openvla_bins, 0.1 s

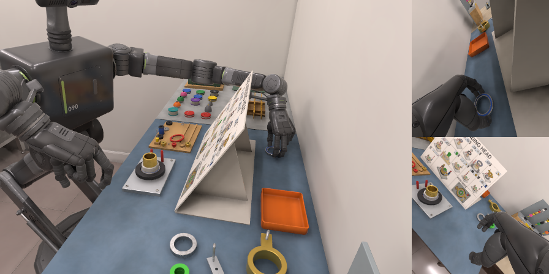R -246 89 573, -3 87 49, 99 -2 10, 57, tips 15 11 124, 24 82 126, 6 83 125, -10 41 66, -21 39 60. L 236 44 981, -3 87 49, -17 -49 86, 50, tips 15 -10 124, 24 -75 126, 6 -75 125, -10 -41 58, -21 -40 52. Base. Camera 533, 3 -87 -50

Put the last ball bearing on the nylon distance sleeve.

128 128 128 128 128 128 153 128 128 128 128 128 128 128 128 128 128 128 128 128 128 128 128 124 129 128 131 130 94 128 128 128 128 128 128 128 128 128 127 127 128 128 128 128 128 128 128
